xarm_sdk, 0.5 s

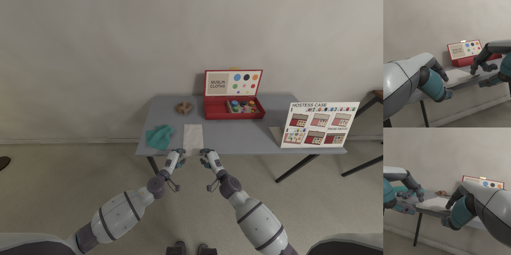R 535 -66 10, 58 47 -67, 76 0 65, 15, tips 22 33 153, 23 83 155, 8 55 93. L 534 50 10, 58 -46 -67, -76 -1 -64, 15, tips 22 -33 154, 23 -83 155, 9 -54 93. Base. Head 0 48. Camera 127 0 733, 67 0 -74, 0 -100 0
right.set_servo_cartesian([535.0, -65.6, 10.2, 135.8, -20.8, 108.8])
right.set_gripper_position(108)
right.move_thumb(21.5, 33.3, 152.9)
right.move_index(22.9, 82.9, 155.0)
right.move_middle(8.5, 54.8, 93.3)
left.set_servo_cartesian([534.4, 49.9, 10.4, -136.3, -21.2, -108.1])
left.set_gripper_position(109)
left.move_thumb(21.5, -33.0, 153.5)
left.move_index(22.8, -83.0, 154.5)
left.move_middle(8.9, -54.3, 93.1)
base.move(0.0, 0.0, 0.0)
head.move(0.0, 47.9)

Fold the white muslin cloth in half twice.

right.set_servo_cartesian([548.3, -65.8, 2.5, 135.9, -20.8, 108.7])
right.set_gripper_position(109)
right.move_thumb(21.6, 33.1, 153.0)
right.move_index(22.7, 83.1, 155.0)
right.move_middle(8.4, 54.7, 93.1)
left.set_servo_cartesian([547.9, 49.6, 2.3, -136.4, -21.1, -108.1])
left.move_thumb(21.6, -32.8, 153.5)
left.move_index(22.4, -83.2, 154.5)
left.move_middle(8.9, -54.3, 93.2)
base.move(0.1, 0.0, 0.0)
head.move(0.1, 47.9)
